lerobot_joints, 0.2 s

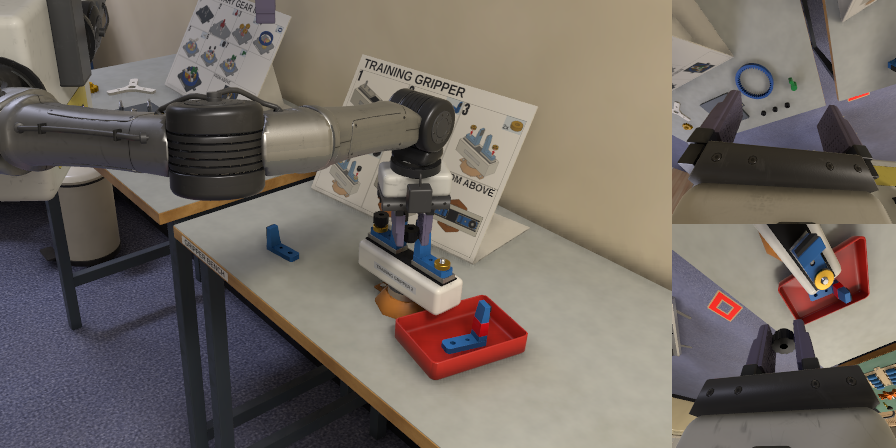R joints 101 36 -108 83 -79 80 -47, 607 -223 191, 0 0 -100, 100 3 0, 25. L joints -8 112 17 113 113 -89 28, 392 453 341, 0 0 -100, 0 -100 0, 94. Torso joints 357. Base. Camera 432 -1179 745, 6 87 -49, 100 -6 2
{"right_j1.pos": 100.9, "right_j2.pos": 35.6, "right_j3.pos": -108.0, "right_j4.pos": 82.8, "right_j5.pos": -79.5, "right_j6.pos": 79.7, "right_j7.pos": -47.2, "right_grip.pos": 26, "left_j1.pos": -8.1, "left_j2.pos": 111.6, "left_j3.pos": 17.4, "left_j4.pos": 113.1, "left_j5.pos": 112.9, "left_j6.pos": -89.3, "left_j7.pos": 27.8, "left_grip.pos": 100, "t1.pos": 356.9, "forward.pos": 0.0, "left.pos": 0.0, "turn_left.pos": 0.0}

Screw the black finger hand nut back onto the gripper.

{"right_j1.pos": 99.4, "right_j2.pos": 33.6, "right_j3.pos": -106.0, "right_j4.pos": 79.3, "right_j5.pos": -80.1, "right_j6.pos": 81.0, "right_j7.pos": -70.8, "right_grip.pos": 17, "left_j1.pos": -8.1, "left_j2.pos": 111.6, "left_j3.pos": 17.4, "left_j4.pos": 113.0, "left_j5.pos": 112.9, "left_j6.pos": -89.3, "left_j7.pos": 27.8, "left_grip.pos": 100, "t1.pos": 356.9, "forward.pos": 0.1, "left.pos": 0.0, "turn_left.pos": 0.0}
